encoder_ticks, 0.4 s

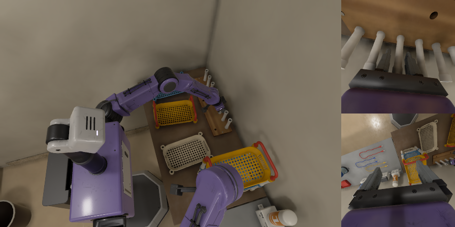R joints 155 36 67 90 16 -142 107, 391 -166 1398, 0 0 -100, 0 100 0, 94. L joints 112 17 2 70 -13 -14 10, 686 371 916, 49 6 -87, -13 99 0, 40. Torso joints 834. Base. Camera 292 -225 2051, 5 47 -88, 99 -15 -2
3813,2463,2815,3066,2232,432,3267,94,3324,2236,2072,2844,1901,1885,2160,40,834,0,0,2048

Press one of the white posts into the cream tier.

3813,2462,2815,3066,2232,432,3267,94,3272,2230,2077,2806,1900,1904,2156,0,834,0,0,2048
